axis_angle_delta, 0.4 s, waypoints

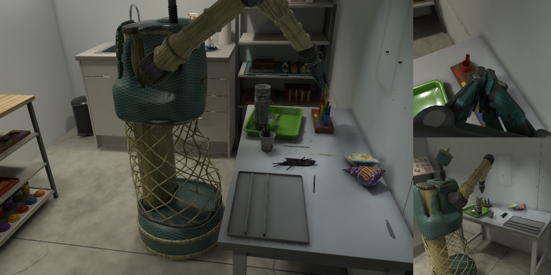R 746 271 236, 35 50 -79, 84 -55 2, 3. Base. Camera 874 -1502 778, -37 82 -45, 92 39 -4

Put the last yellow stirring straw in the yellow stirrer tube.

position: 0.1 0.8 -4.7; rotation: 0.05 -0.15 0.99 2.7; gripper: 0.4
base: 0.0 0.0 0.0
